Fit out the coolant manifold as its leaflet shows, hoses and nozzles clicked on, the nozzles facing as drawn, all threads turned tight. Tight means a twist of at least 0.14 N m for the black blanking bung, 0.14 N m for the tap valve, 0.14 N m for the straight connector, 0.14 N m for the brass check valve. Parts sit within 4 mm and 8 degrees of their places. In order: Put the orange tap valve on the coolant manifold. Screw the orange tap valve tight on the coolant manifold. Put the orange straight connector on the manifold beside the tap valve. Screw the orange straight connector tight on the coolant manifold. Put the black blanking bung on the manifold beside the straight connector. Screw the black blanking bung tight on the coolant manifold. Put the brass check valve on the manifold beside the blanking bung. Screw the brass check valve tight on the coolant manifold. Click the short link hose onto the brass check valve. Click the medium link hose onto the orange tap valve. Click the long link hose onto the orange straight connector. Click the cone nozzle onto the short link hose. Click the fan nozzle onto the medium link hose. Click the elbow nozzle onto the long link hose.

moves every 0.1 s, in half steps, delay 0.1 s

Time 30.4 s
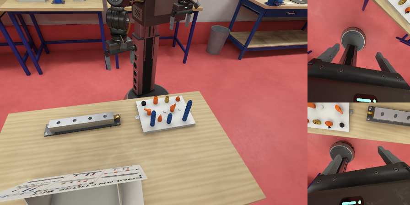C546 R468619424500600500417500445110e426516457 L544600505500600500417500445110e593499534

hold
B504500496
B516500484
B532499468
R501504492 B545498454
R500506489 B555497444
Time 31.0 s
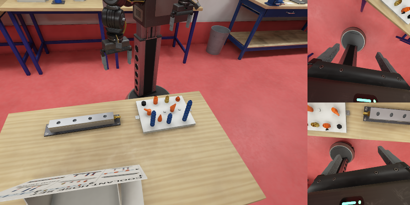C546 R462619420500600499412500452110e423516454 L544600494500600500412500452110e595499518

B559497441
L496500498 B559497441
R498498505 B555497445
B545498455
B530499471
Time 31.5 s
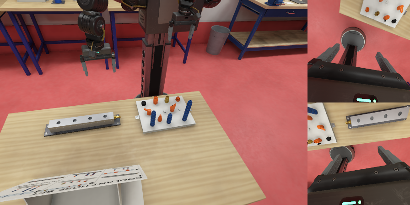C546 R444620406500600500405500470110e413516450 L540600463500600501405500470110e595499478

L502498505 B514500486
R503494508
hold
hold
hold
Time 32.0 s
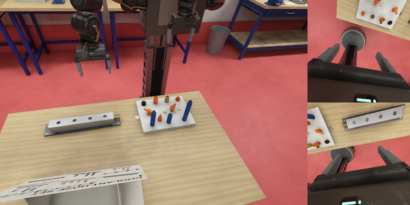C546 R443619406500600500404500472110e412516449 L540600460500600500404500472110e595499473

hold
hold
hold
hold
hold
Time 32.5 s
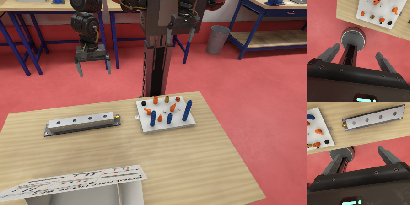C546 R442619405500600500404500472110e412516449 L540600460500600500404500472110e595499473

hold
hold
R498500499
R495496502
R488494503498500499500
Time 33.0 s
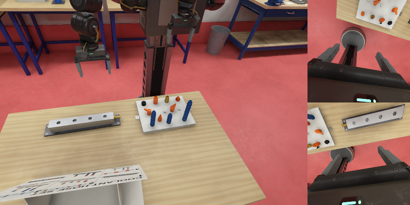C546 R442619405500600500404500472110e412516449 L539600459500600500404500472110e595499473

R482492505
R476492505499500497500
R472490505497498497500
R468490508497498497500
R466490511497498497500
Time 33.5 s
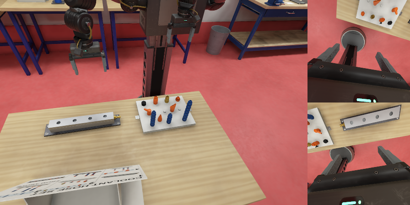C546 R436617406503600498404502471110e406517455 L539600459500600500404500472110e595499473

R466490513497498497500
R465494515496498494500
R464496517497496492500
R465500519497494492500
R469504521498492490500
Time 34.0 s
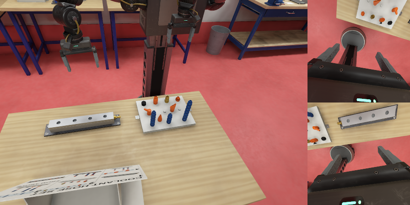C546 R427616410508600495405506468110e397521466 L539600459500600500404500472110e595499473

R475508522497492488500
R479512521497490488500e460542541
R486516522497486488500e461550537
R495522522498484486500e463556534
R504526520497482483500e468560527
